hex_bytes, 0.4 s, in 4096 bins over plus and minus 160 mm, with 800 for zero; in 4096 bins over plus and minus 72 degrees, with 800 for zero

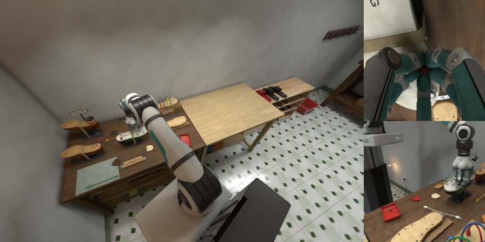R -366 849 678, 0 100 0, 67 0 74, 11, tips 0 -13 146, 13 -5 146, 7 12 146, -8 10 146, -12 -4 146. Base. Camera 978, 0 75 66, 100 0 0

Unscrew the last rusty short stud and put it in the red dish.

7FB8058017FC7F5301FFF800800800800800800800800800800800800800800800800800800
